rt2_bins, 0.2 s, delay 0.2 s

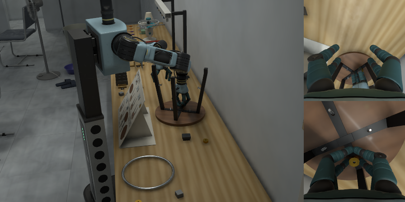R 435 -32 43, -8 -5 -100, -49 87 0, 0, tips 19 -9 127, 19 4 126, -19 18 131, -19 -19 130. L 394 148 145, 0 0 -100, 100 9 0, 70, tips 18 43 131, 19 -43 131, -19 -43 131, -19 43 131. Base. Camera -382 -1700 1025, 32 83 -46, 92 -38 -5

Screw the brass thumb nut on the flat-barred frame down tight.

0 128 127 128 129 128 144 214 128 121 130 128 138 132 128 139 132 128 118 132 128 128 128 128 128 128 95 128 128 128 128 128 128 128 128 128 128 128 128 128 128 128
